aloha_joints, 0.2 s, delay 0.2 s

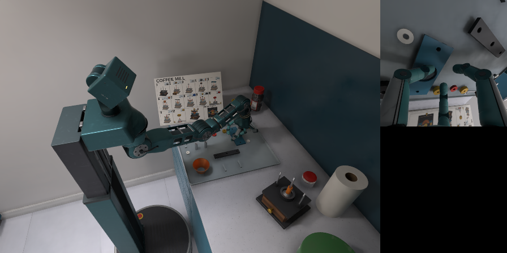R joints -20 65 46 -5 -95 -162, 596 201 33, -40 -1 -92, -92 -2 40, 44, tips 0 -30 152, 26 15 152, -26 15 152. Torso joints 592. Base. Camera 191 -666 991, 13 72 -68, 98 -21 -4
[-0.355, 1.131, 0.803, -0.094, -1.665, -2.828, 0.30, 0.000, -0.030, 0.152, 0.026, 0.015, 0.152, -0.026, 0.015, 0.152, 0.592, 0.000, 0.000, 0.000]

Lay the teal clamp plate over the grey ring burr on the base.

[-0.319, 1.082, 0.912, -0.086, -1.725, -2.867, 0.30, 0.000, -0.030, 0.153, 0.026, 0.016, 0.152, -0.026, 0.016, 0.152, 0.592, 0.000, 0.000, 0.000]
